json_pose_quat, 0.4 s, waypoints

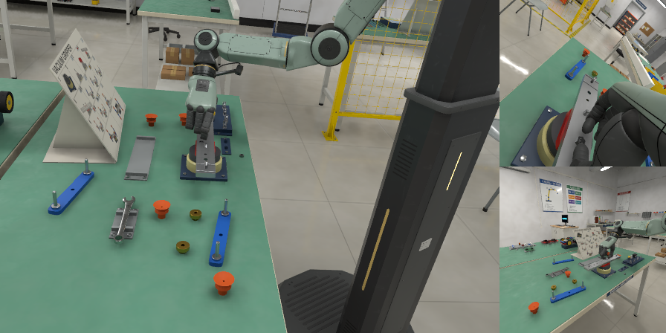R 325 418 890, -4 4 -100, -81 58 6, 9, tips 22 37 129, 24 77 130, 8 53 89, -13 48 80. Base. Camera -645 1004 1432, 69 -54 -48, -56 -82 11
{"arm": {"position": [0.325, 0.418, 0.890], "rotation": [0.008, 0.459, -0.888, -0.028], "gripper": 0.009, "thumb": [0.022, 0.037, 0.129], "index": [0.024, 0.077, 0.130], "middle": [0.008, 0.053, 0.089], "ring": [-0.013, 0.048, 0.080]}, "base": [0.000, 0.000, 0.000]}

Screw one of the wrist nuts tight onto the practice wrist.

{"arm": {"position": [0.323, 0.418, 0.890], "rotation": [0.016, 0.639, -0.769, -0.022], "thumb": [0.022, 0.036, 0.129], "index": [0.024, 0.076, 0.130], "ring": [-0.013, 0.048, 0.079]}}
